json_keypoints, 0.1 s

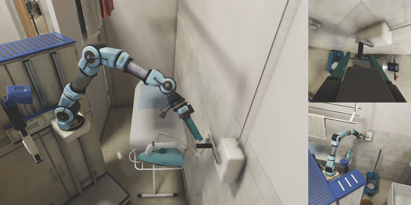R 402 -825 1249, -8 -76 -65, -52 -52 67, 58. Camera -132 -1097 1846, 58 56 -59, 69 -72 -1
{"arm": {"points": [411.9, -734.3, 1327.0, 422.6, -804.4, 1222.6, 381.8, -845.5, 1275.4]}}

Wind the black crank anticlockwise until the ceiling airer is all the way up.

{"arm": {"points": [406.4, -764.4, 1302.1, 417.0, -834.5, 1197.6, 376.2, -875.5, 1250.4]}}
